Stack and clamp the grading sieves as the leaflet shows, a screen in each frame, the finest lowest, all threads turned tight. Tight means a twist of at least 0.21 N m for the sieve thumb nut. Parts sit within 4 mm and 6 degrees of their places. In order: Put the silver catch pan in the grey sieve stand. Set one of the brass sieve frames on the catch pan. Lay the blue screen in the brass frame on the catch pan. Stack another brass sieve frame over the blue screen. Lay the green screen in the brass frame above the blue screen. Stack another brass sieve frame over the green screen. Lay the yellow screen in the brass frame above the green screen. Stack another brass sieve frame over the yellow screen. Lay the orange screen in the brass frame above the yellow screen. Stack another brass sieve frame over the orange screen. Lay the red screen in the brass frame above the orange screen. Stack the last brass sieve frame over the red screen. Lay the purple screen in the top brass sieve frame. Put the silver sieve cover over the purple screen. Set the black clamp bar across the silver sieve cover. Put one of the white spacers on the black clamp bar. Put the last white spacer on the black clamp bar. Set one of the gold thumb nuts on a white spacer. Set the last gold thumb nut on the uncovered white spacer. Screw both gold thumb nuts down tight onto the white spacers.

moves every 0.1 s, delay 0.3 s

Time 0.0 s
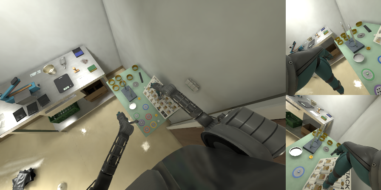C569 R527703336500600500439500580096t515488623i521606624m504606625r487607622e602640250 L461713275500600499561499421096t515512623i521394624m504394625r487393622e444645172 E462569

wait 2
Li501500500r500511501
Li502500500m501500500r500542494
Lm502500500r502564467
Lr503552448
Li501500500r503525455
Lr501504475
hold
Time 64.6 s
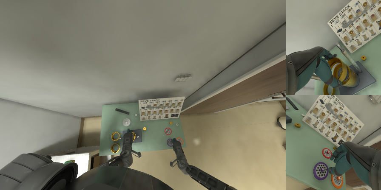C569 R576749225506599510495491599024t515527624i524566626m506566625r490540566e614624176 L476720238493600499510500400075t515498625i524408626m507408625r490457556e406633179 E514569

R519505502500498500500
hold
hold
hold
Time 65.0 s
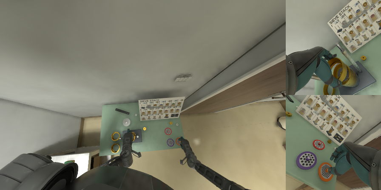C569 R595754228506599510491491599024t515527624i524566626m506566625r490540566e616623179 L476720238493600499510500400075t515498625i524408626m507408625r490457556e406633179 E514569

hold
R499507499 L500508501500500499500
R499515498 L499516501
R498521498 L499517501
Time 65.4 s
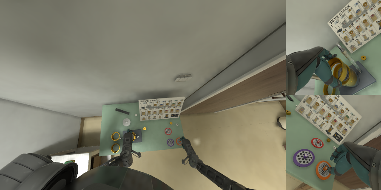C569 R596754228506599510490491599024t515527624i524566626m506566625r490540566e616623179 L476720238493600499510500400075t515498625i524408626m507408625r490457556e406633179 E514569

R499521499t500505500i500494500m500496500 L499513501
R500520499 L500511501
R500516500t500505500i500494500m500496500 L500510500
R500509500t500505500i500494500m500496500 L501507499
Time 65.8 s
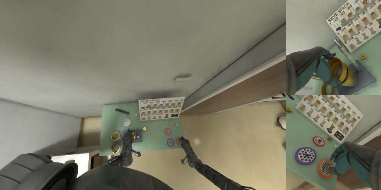C569 R596760227506599510490491599024t515527624i524566626m506566625r490540566e611629181 L476726238494600499510500400075t515498625i524408626m507408625r490457556e407635180 E514569

Rt500504500i500494500m500496500
Rt500504500i500494500m500498500 L500501500
Rt500505500i500499499m500501500
Rt500505500 Lt500486500i499506500m500507500
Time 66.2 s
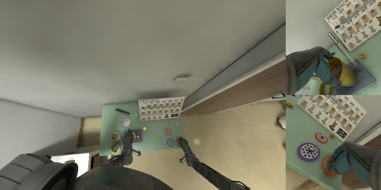C569 R596765227506599510490491599011t515534624i524559626m506561625r490540566e607632183 L476729238494600500510500400075t515498625i524408626m506408625r490457556e409635181 E514569

Rt501504499i499495499m500497499 Lt500495500i500502500m500502500
R500501500t501509496i498490497m500492497r500500498 Lt500501500i500499500m500499500
Rt502516493i497487496m499488495r500500497 Lt500503500i500497500m500497500
Rt502518492 Lt500505500i500496500m500495500
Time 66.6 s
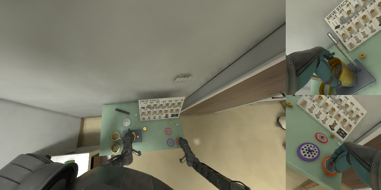C569 R596765227506599509490491599007t515538625i524557625m506562625r490540566e607632183 L476729238494600499510500400076t515498625i524408626m506408625r490457556e408635181 E514569

Rr500500497 Lt500507500i500494500m500492500r500502504
Rr500500497 Lt500505500m500494500r500503506
Rm500490496 Li500497500m500497500r500502508
R500499500r500500497
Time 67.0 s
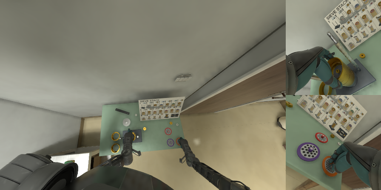C569 R596765227506599509490491599003t515538624i524553625m506559625r490540563e607632183 L476729238494600499510500400084t515503624i524404626m506404625r490457556e408636181 E514569

R500491501 Lr500500504
R498483500r500501497 L500498500
R491480499500501500500 L500489500
R478480498e511488491 L501480498r500500501
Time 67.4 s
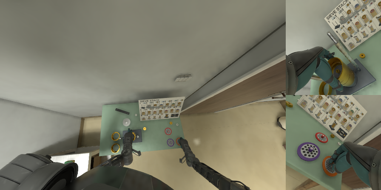C569 R596765227506599510490491599002t515539623i524552625m506559625r490540559e608631183 L476729238494600499510500400093t515507624i524400626m506399625r490460564e408636181 E514569

R462480497500501500500r500501499e507492491 L502474493
R453478496500501500500 L507472487500501500500t500501500i500498500m500499500
R447478494500502500500 L508475478500502500500
R445478494500502500500t502517494m500489495r500501499 L506482471500503500500e493488490
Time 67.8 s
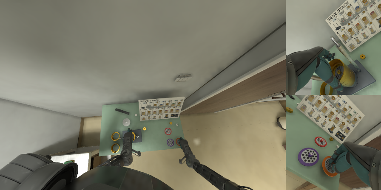C569 R590757227506599510491491599002t515539623i524552625m506559625r490541557e613626179 L476724238494600499510500400092t515507624i524400626m506399625r490460566e407633178 E514569

R444479495500502500500 L495494463500505500500e485486493
R444479495 L484504459500506500500e477483495
R444479494500501500500 L473513457500507500500
R444479494499501500500 L468519460500508500500
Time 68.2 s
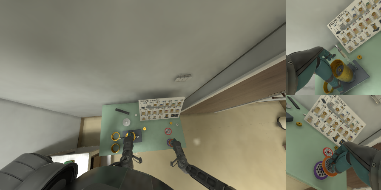C569 R568748224506599510494491599002t515538623i524552625m506559625r490542556e611627174 L479714228494600499507500400095t515508624i524398626m506398625r490460566e403628174 E514569

R445480495e482514496 L462524467500509500500
R445479495500501500500e479515497 L458527477500509501500
R445479494e476516496 L455529494500509501500
R445479494e474516495 L455530509500509500500
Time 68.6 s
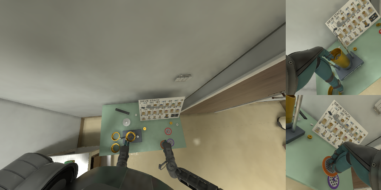C569 R545740222507599509495491600002t514538624i524552625m506559625r490543556e605631172 L468720212494600500496500400095t515508624i524398626m506398625r490460566e392622175 E514569

R445479495500499500500i498493497e472516496 L458530523500508500500
R446478495500498500500e470515496 L463529531500507500500
R446479496500497500500e468515498 L470529538500507500500
R445480499500497500500e465516500 L474528541499507500500
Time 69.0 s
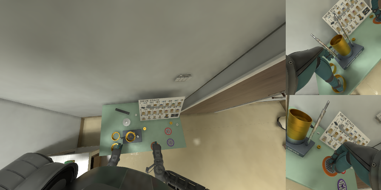C569 R523731220507599510496491599002t514538624i524552625m506559625r490543556e595638170 L450732210493600502483501401095t515508624i524398626m506398625r490460566e383620184 E514569

R444481505500497500500 L480527542499507500500
R445483509499497500500 L486524541500506500500
R448485515499497501500 L493519533500505500500
R452488523500497501500 L497513523500503500500
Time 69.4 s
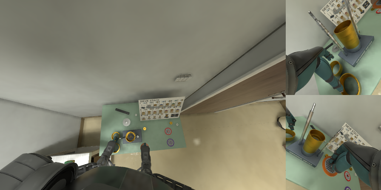C569 R500723219507599510492490599002t514538624i524552625m506559625r490543556e580644170 L438744225494600502473500404095t515508624i524398626m506398625r490460566e380624195 E514569

R465493534e467510521 L499506511500502500500
R478498540500500500500e476508525
R492501537500502500500 L500500500
R499502527
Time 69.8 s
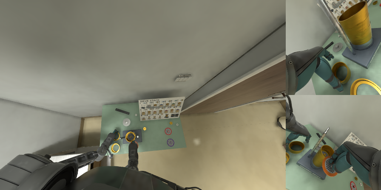C569 R479717226506599510488491599002t514538624i524552625m506559625r490543556e564649174 L435751237494600502467500405095t515508624i524398626m506398625r490460566e381627200 E514569

R502502513
R501500506
hold
L500500500
